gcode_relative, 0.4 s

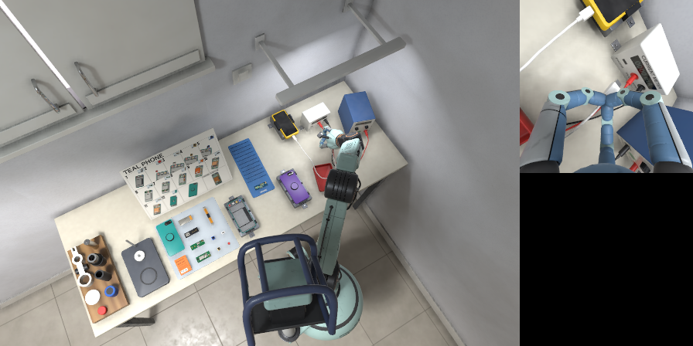R 431 -464 80, 60 -8 -79, 18 -96 23, 1, tips 0 -9 133, 5 3 131, -8 6 133. Base. Camera -10 294 1596, 29 -24 -92, -61 -79 1

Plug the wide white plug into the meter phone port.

G91 G1 X27.7 Y-0.2 Z-25.5 A-5.1 B-4.1 C-2.3 S0.0
M100 (index) 0.3 0.5 1.0
M100 (middle) -1.9 1.1 1.1
